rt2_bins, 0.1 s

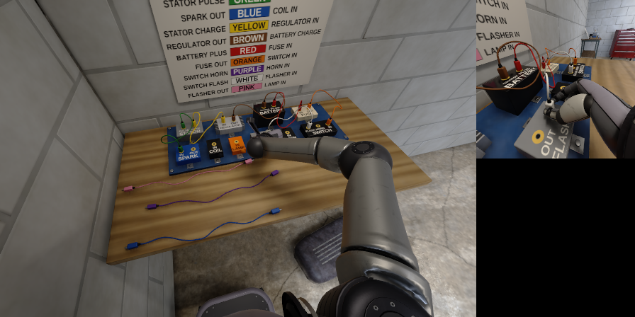R 650 -279 60, 78 -2 -62, 0 -100 3, 2, tips 13 30 104, 14 50 105, 6 38 52, -8 36 47. Base. Head -14 52. Camera 122 -20 616, 60 -15 -78, -25 -97 0

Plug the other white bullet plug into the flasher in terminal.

0 128 128 128 128 128 128 246 128 124 129 127 132 129 128 128 128 128 128 128 128 128 128 128 128
